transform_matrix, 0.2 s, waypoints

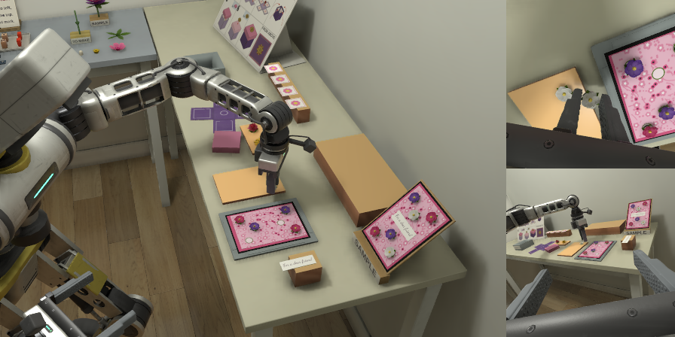R 334 -200 180, 48 87 -7, 87 -49 -2, 110. L 535 294 46, -1 1 -100, -9 -100 -1, 24. Base. Camera 692 -668 929, -16 74 -65, 98 21 0
right matrix: 0.055 0.873 0.484 0.334 0.049 -0.487 0.872 -0.200 0.997 -0.025 -0.070 0.180; gripper: 0.110
left matrix: 0.996 -0.093 -0.005 0.535 -0.093 -0.996 0.006 0.294 -0.006 -0.005 -1.000 0.046; gripper: 0.024
base: 0.000 0.000 0.000

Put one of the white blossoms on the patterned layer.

right matrix: 0.055 0.874 0.484 0.334 0.049 -0.486 0.872 -0.201 0.997 -0.024 -0.070 0.179
left matrix: 0.977 -0.214 -0.004 0.554 -0.214 -0.977 0.006 0.248 -0.006 -0.005 -1.000 0.046; gripper: 0.023
